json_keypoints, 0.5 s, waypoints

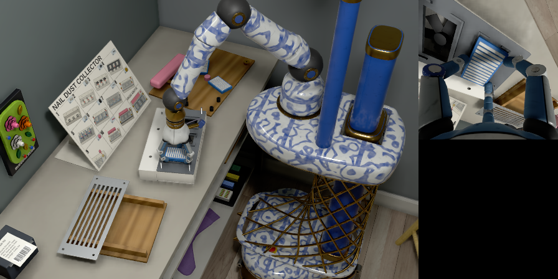R 399 283 83, 2 0 -100, -26 97 0, 67, tips 0 -47 147, 34 19 147, -33 19 147. Base. Camera -214 1438 1462, 28 -65 -71, -92 -38 -1
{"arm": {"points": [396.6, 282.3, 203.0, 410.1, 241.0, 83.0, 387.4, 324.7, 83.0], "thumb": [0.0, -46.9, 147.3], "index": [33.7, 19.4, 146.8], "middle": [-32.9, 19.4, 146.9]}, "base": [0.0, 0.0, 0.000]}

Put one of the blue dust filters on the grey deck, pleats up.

{"arm": {"points": [396.2, 282.4, 198.9, 407.9, 248.3, 78.9, 389.1, 317.7, 78.9], "thumb": [0.0, -35.9, 145.9], "index": [30.2, 13.0, 145.4], "middle": [-28.9, 11.8, 145.3]}, "base": [0.0, 0.1, 0.000]}
